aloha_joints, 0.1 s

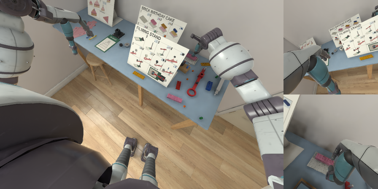R joints 74 32 -57 80 26 -71 65, 898 -203 99, 5 8 -100, 93 -37 2, 11, tips 24 36 133, 26 80 135, 9 54 93. L joints 16 56 30 136 61 -96 24, 493 449 344, 0 0 -100, -100 0 0, 119, tips 21 14 152, 30 -130 154, 6 -130 154. Torso joints 496. Base. Camera 162 18 679, 39 13 -91, 31 -95 0
[0.279, 0.985, 0.523, 2.367, 1.068, -1.676, 0.418, 1.00, 0.021, 0.014, 0.152, 0.030, -0.130, 0.154, 0.006, -0.130, 0.154, 1.283, 0.559, -0.989, 1.391, 0.462, -1.238, 1.127, 0.09, 0.024, 0.036, 0.133, 0.026, 0.080, 0.135, 0.009, 0.054, 0.093, 0.496, 0.000, 0.000, 0.000]

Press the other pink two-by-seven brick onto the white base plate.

[0.278, 0.985, 0.520, 2.367, 1.066, -1.676, 0.418, 1.00, 0.021, 0.014, 0.152, 0.030, -0.130, 0.154, 0.006, -0.130, 0.154, 1.260, 0.635, -0.986, 1.568, 0.493, -1.323, 1.155, 0.09, 0.024, 0.036, 0.133, 0.026, 0.080, 0.135, 0.009, 0.054, 0.093, 0.496, 0.000, 0.000, 0.000]
